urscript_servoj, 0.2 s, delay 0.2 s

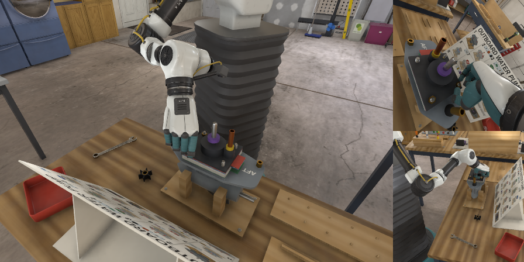R joints -6 45 109 24 -67 37, 430 -448 194, 0 0 -100, 94 -34 0, 8, tips 18 30 106, 18 64 108, 7 43 74, -10 40 66, -21 39 59. Torso joints 450. Base. Camera 797 -609 562, -71 35 -61, 44 90 1
servoj([-0.1007, 0.7931, 1.9093, 0.4197, -1.1757, 0.6426])
rq_move(233)
set_thumb([0.018, 0.030, 0.106])
set_index([0.018, 0.064, 0.108])
set_middle([0.007, 0.043, 0.074])
set_ring([-0.010, 0.040, 0.066])
set_little([-0.021, 0.039, 0.059])
set_torso([0.450])
set_base([0.000, 0.000, 0.0000])

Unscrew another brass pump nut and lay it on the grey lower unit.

servoj([0.0856, 0.4800, 1.8231, -0.0676, -1.5508, 1.0106])
rq_move(238)
set_thumb([0.017, 0.033, 0.106])
set_index([0.018, 0.061, 0.108])
set_middle([0.006, 0.043, 0.074])
set_base([0.000, 0.000, 0.0002])
